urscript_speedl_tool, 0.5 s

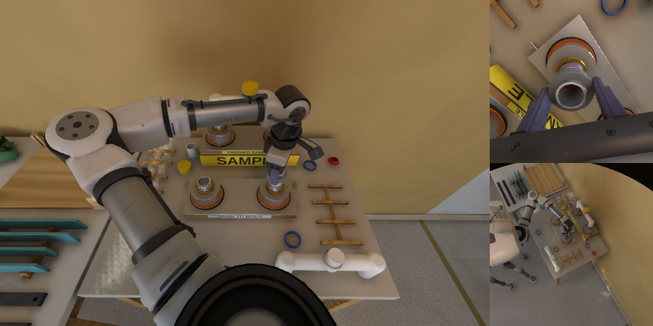R 95 471 379, 0 100 1, -41 0 -91, 57. Base. Camera 1420, 0 75 66, 100 0 0

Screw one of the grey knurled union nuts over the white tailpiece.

speedl(in_tool([0.002, 0.001, 0.055, -0.01, -0.02, 0.00]), a=5)
rq_move(132)
set_base([0.000, 0.000, 0.000])
